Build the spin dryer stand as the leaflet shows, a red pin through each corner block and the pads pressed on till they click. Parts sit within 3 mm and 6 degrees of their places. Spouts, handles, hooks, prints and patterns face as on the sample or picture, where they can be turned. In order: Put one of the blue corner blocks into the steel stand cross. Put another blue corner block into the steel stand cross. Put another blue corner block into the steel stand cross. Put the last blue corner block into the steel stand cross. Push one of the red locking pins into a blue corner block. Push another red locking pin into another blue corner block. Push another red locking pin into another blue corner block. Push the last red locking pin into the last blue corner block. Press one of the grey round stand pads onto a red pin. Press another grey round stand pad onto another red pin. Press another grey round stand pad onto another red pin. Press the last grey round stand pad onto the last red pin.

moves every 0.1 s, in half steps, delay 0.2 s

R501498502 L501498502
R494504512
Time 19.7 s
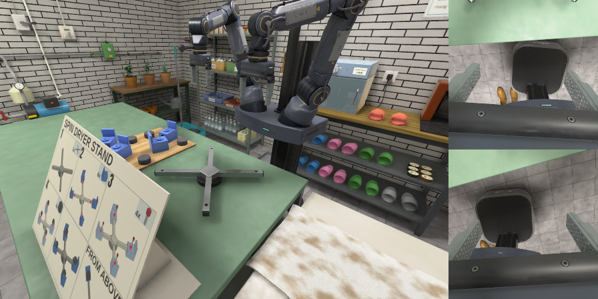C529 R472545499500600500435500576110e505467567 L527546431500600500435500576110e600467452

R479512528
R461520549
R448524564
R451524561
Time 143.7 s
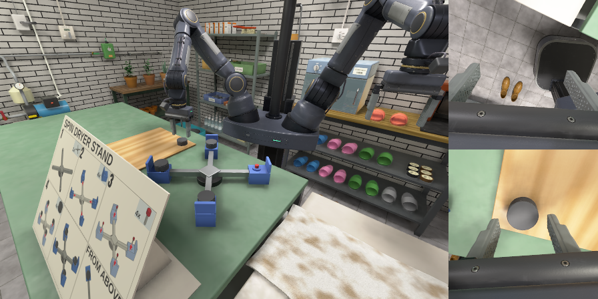C529 R453592454500600500406500534061e456483514 L617546383500600500408500539110e631467457

hold
R502520502
R502540502
R503548504
R500538502
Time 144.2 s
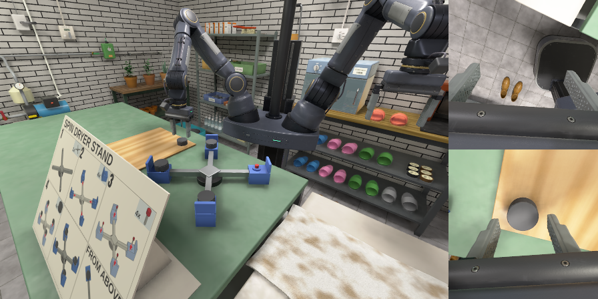C529 R453595454500600500406500534061e454485512 L617546383500600500408500539110e631467457

R500520502
hold
hold
R502498502500500500460
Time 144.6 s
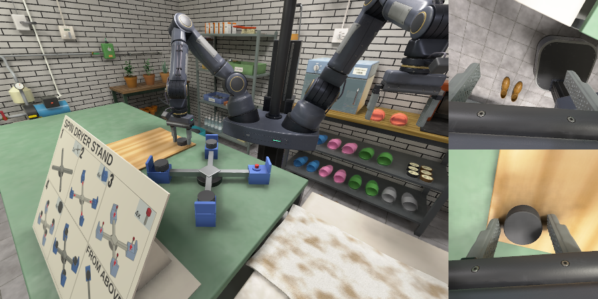C529 R453601454500600500406500534061e451488510 L617546383500600500408500539110e631467457

R502500502500500500460
R500500502500500500460
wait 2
R502498500500500500460
R502498500500500500490
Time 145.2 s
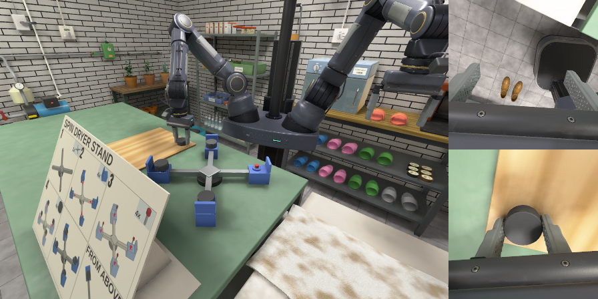C529 R453602454500600500406500534045e451488510 L617546383500600500408500539110e631467457

R500498502500500500490
R500498502500500500490
hold
hold
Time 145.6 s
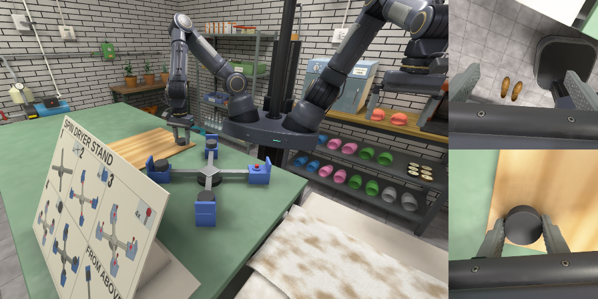C529 R453601454500600500406500534045e451488510 L617546383500600500408500539110e631467457

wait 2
R502476502498504500500
R506448497498508500500
R520422484498514502500e544460519
R539412469498520502500e546460510
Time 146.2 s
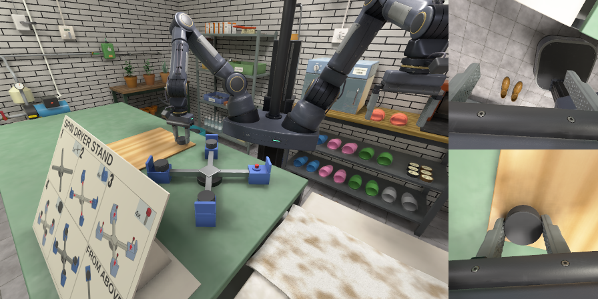C529 R454597454500600499407500536045e454485512 L617546383500600500408500539110e631467457

R566428448496524501500e532472486
R587452430494526501500e509490460
R598474422494526501500e493508436
R601484417496526503500e490516419
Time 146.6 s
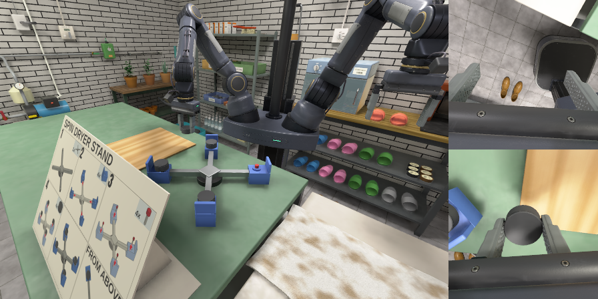C529 R466582444498600497414500551045e461479509 L617546383500600500408500539110e631466457

R602490419496526503500e494520408
R604488419494526503500e505520400
R604488419494526503500
R602488419494526503500
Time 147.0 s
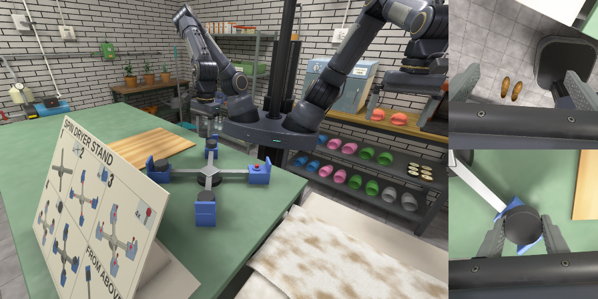C529 R487580426495600495425499566045e460483491 L617546383500600500408500539110e631467457

R602488419496526503500
R601486417496526503500e551524396
R602486419496526503500e560526400
R598492422494526503500e567526409
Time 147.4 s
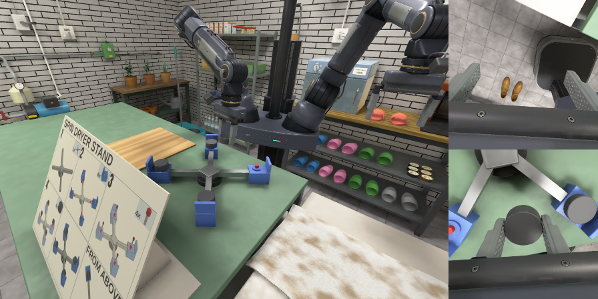C529 R508577409491599494438499578045e469487468 L618546383500600500408500539110e631467457

R590510432494524503500e571530417
R572530445496522503500
R543542466496516503500
R516540485498510500500
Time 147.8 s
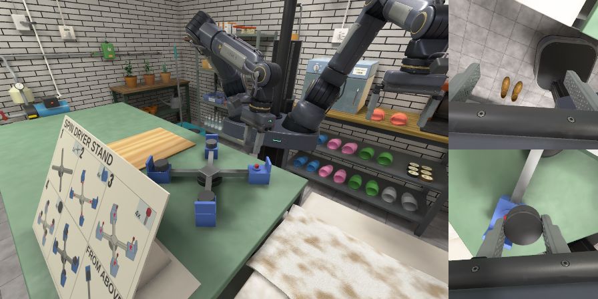C529 R526579394488599494453499588045e483493451 L618546383500600500408500539110e631467457

R502524498498506500500
R498508502
hold
hold
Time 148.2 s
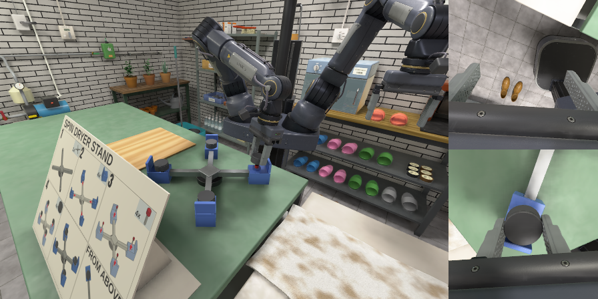C529 R529585392486599494458500591045e486495447 L618546383500600500408500539110e631467457

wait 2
R498498502
R496498503
hold
R498498502
hold
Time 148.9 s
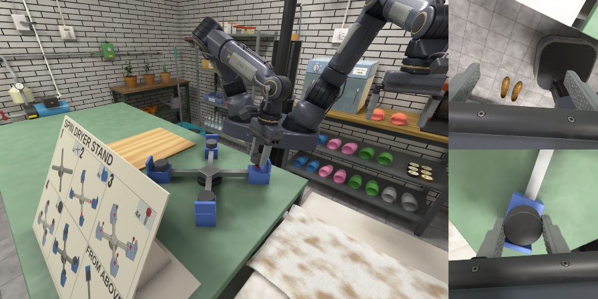C529 R528585392486599494458500591045e486495447 L618546383500600500408500539110e631467457

hold
R503510504
R507520505500498498500
R507522505
R503518504
R500512502
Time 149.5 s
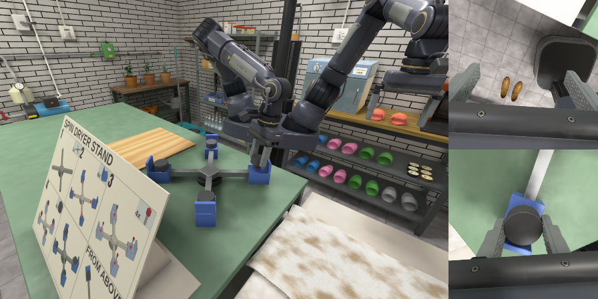C529 R529588392487599493457500590045e486497446 L618546383500600500408500539110e631467457

R498510502
R494504501
R492502499
R492500499505500491500
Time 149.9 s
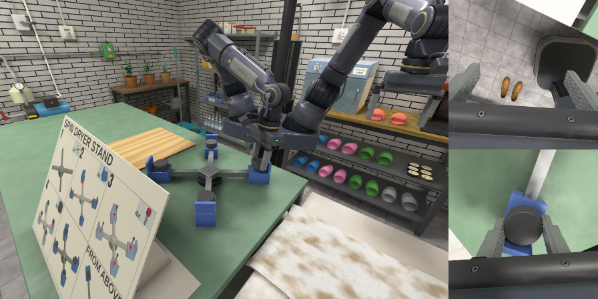C529 R529591393487599494457500590045e486497445 L618546383500600500408500539110e631467457

R496502501507500483500
R498504502509500480500e465526498
R500508502507500484500
R500514502505500491500
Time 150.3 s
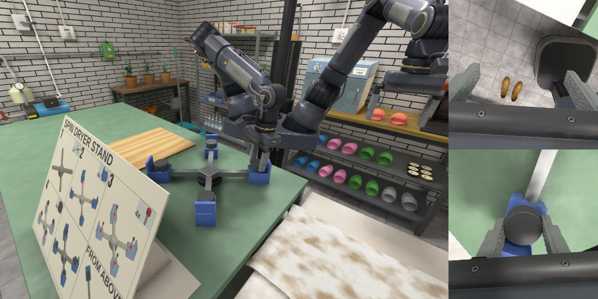C529 R528591392495600497457501590045e481500446 L618546383500600500408500539110e631467457

R500520502
R501532504
R501542504
R500544502
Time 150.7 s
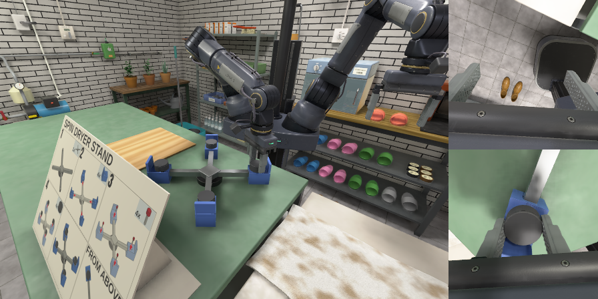C529 R528592392500600500457500590045e480502445 L618546383500600500408500539110e631466457

R500538502
R500520502500500498500
R500502502
R500492502
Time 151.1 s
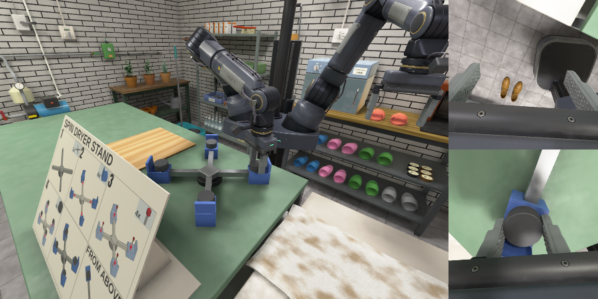C529 R528593392500600500457500590045e480503445 L618546383500600500408500539110e631467457

R500484502
R500484502
R501488504
hold
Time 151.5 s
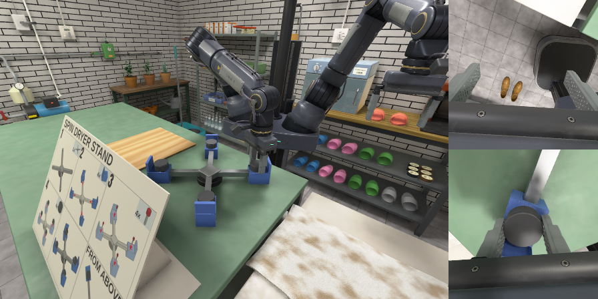C529 R528592392501600500457500590045e480502445 L618546382500600500408500539110e631467457

hold
hold
R500500502
R500506502500500500511
hold
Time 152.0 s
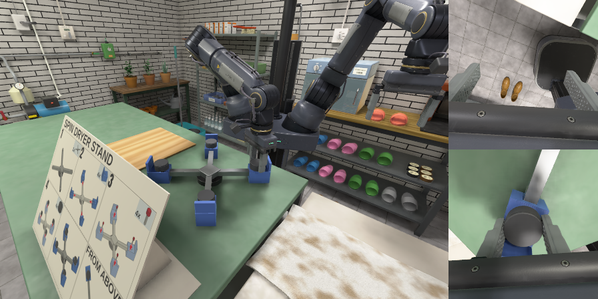C529 R528592392501600500457500590045e480501446 L618546383500600500408500539110e631467457

hold
hold
hold
hold
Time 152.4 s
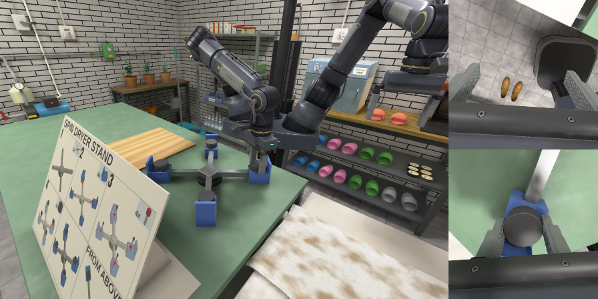C529 R529593392501600500457500590056e480502445 L618546383500600500408500539110e631467457

hold
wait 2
R498484502e496500503
R498466502e495492507
R498458502e498486511
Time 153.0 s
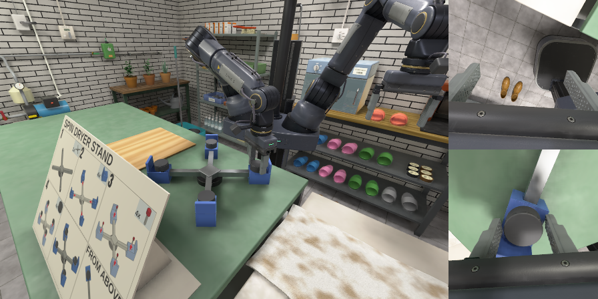C529 R528592392501600500457500590056e480502445 L618546383500600500408500539110e631467457

R498466502e501488508
R498482502500500502500e501494504
hold
R500498502
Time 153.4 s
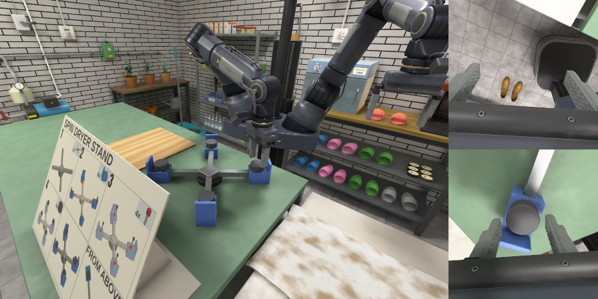C529 R528585392500600500457500590056e479499447 L618546383500600500408500539110e631467457

R500498502500500500460
R500498502500500500460
R498498502500500500460
R499500504500500500460
R499500504500500500463
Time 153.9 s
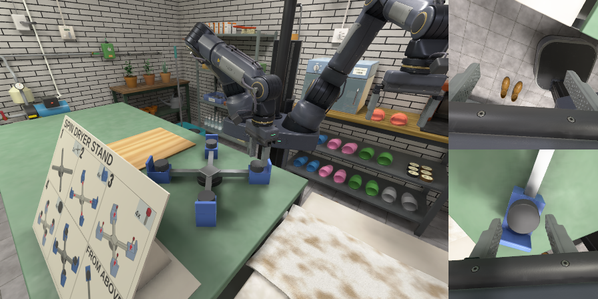C529 R528585392500600500457500590045e480499447 L618546383500600500408500539110e631466457

hold
hold
hold
hold
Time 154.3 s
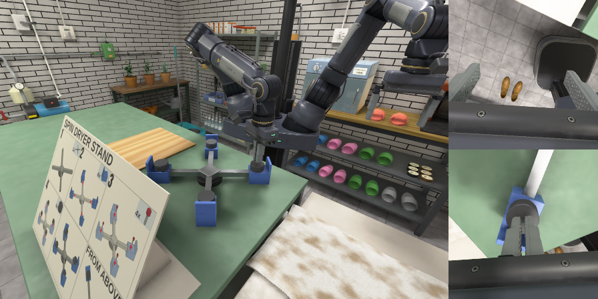C529 R528585392500600500457500590000e479499447 L618546383500600500408500539110e631466457

hold
R500508502
R500518502
R498526502
R498528500
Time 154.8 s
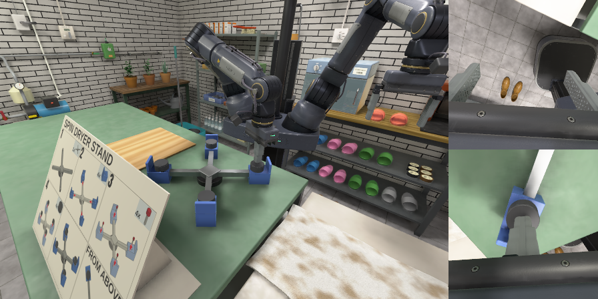C529 R528587392500600500457500590000e480500447 L618546383500600500408500539110e631466457

R498534502
R498542502
R498544502
R498542502
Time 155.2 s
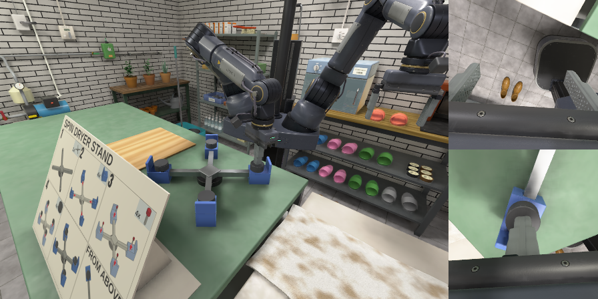C529 R528588392500600499457500590000e480500446 L618546383500600500408500539110e631466457

R498526502
R498506502
R498490502
R498476502
R498476502e493494507
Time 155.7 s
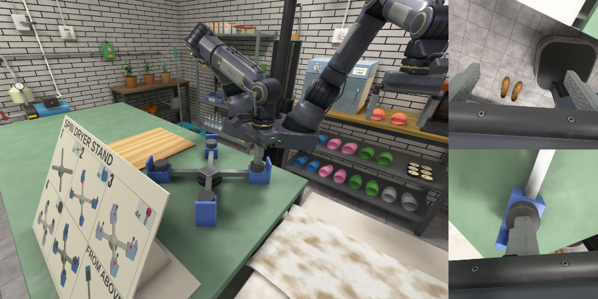C529 R528588392500600501457499590000e480500447 L618546383500600500408500539110e631467457

R501486504
hold
hold
R498474502
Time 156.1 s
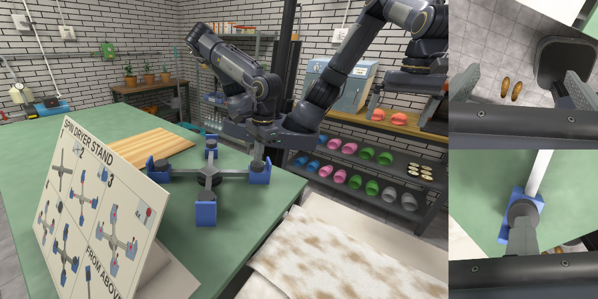C529 R528584392500600500457500590000e480499447 L618546383500600500408500539110e631467457

R499446504500500500540
R497416519498500498540
R494402538500500500540
R489406563500500500540e481448564
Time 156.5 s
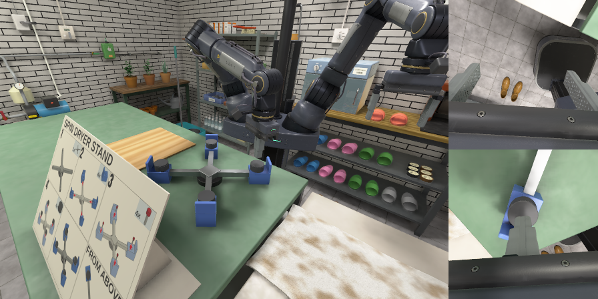C529 R528578393500600500457500590000e480494451 L618546383500600500408500539110e631467457

R489424579500500500540e478454569
R488448571500500500540
R492466550500500500540
R497484527502500500535
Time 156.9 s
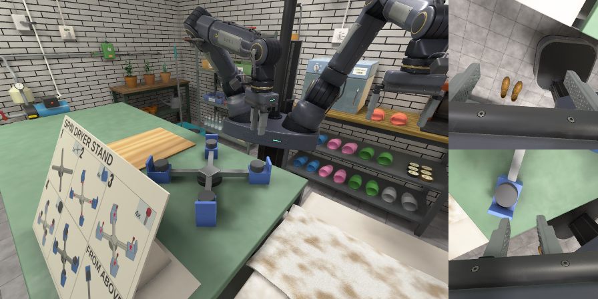C529 R526560405500600499457501590048e476484465 L618546383500600500408500539110e631467457

hold
hold
hold
R500498502
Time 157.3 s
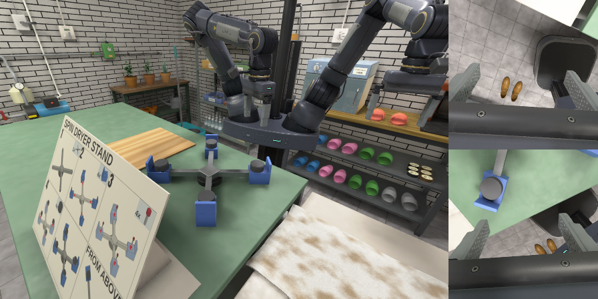C529 R526557410500600500457500590090e475483468 L618546383500600500408500539110e631467457

hold
hold
hold
hold
